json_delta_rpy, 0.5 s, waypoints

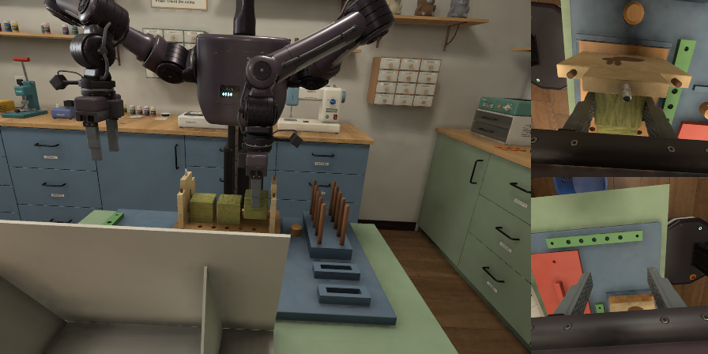R 461 -275 214, 0 0 -100, -100 0 0, 68. L 440 68 109, -1 0 -100, 100 0 -1, 55. Base. Camera 1146 89 409, -94 0 -33, -2 100 5

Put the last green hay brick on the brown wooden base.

{"right": {"position": {"x": -0.2, "y": 0.1, "z": 0.0}, "rotation": {"roll": -0.1, "pitch": 0.0, "yaw": 0.0}}, "left": {"position": {"x": 0.8, "y": -0.1, "z": -15.1}, "rotation": {"roll": -0.1, "pitch": -0.2, "yaw": 0.0}, "grip": 0.62}, "base": {"forward": 0.0, "left": 0.1, "turn_left": 0.0}}
